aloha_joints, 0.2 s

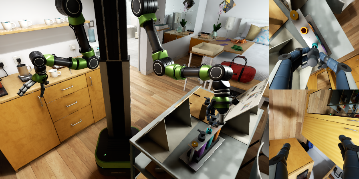R joints 47 -18 132 -12 -112 -21, 302 -481 198, 45 -45 -77, 74 -29 61, 126, tips 0 -75 146, 12 74 147, -12 74 147. L joints 36 26 84 20 -80 148, 572 535 214, -6 0 -100, 100 3 -6, 22, tips 0 20 144, 12 -20 146, -12 -19 146. Torso joints 813. Base. Camera 1130 156 744, -85 1 -53, 1 100 0
[0.625, 0.460, 1.474, 0.347, -1.396, 2.583, 0.18, 0.000, 0.020, 0.144, 0.012, -0.020, 0.146, -0.012, -0.019, 0.146, 0.817, -0.310, 2.306, -0.216, -1.958, -0.364, 1.00, 0.000, -0.075, 0.146, 0.012, 0.074, 0.147, -0.012, 0.074, 0.147, 0.813, 0.000, 0.000, 0.000]

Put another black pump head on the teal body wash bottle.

[0.626, 0.450, 1.453, 0.349, -1.362, 2.570, 0.06, 0.000, 0.004, 0.138, 0.012, -0.005, 0.141, -0.012, -0.005, 0.141, 0.817, -0.311, 2.305, -0.216, -1.958, -0.364, 1.00, 0.000, -0.075, 0.146, 0.012, 0.074, 0.147, -0.012, 0.074, 0.147, 0.813, 0.000, 0.000, 0.000]
